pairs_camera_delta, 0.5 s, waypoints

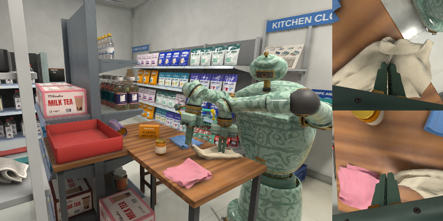R 93 129 833, -13 98 12, 52 -4 85, 2. L 256 182 924, -4 98 19, 97 9 -21, 4. Base. Camera 374, 2 -98 -20

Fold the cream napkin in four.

R: position x=+0 y=-3 z=+0 rotation rx=+0.0 ry=-1.0 rz=-0.2 grip=-2 | L: position x=+0 y=-2 z=-1 rotation rx=-0.4 ry=+0.4 rz=+0.3 grip=-4 | base forward=+0 left=+0 turn_left=+0.0
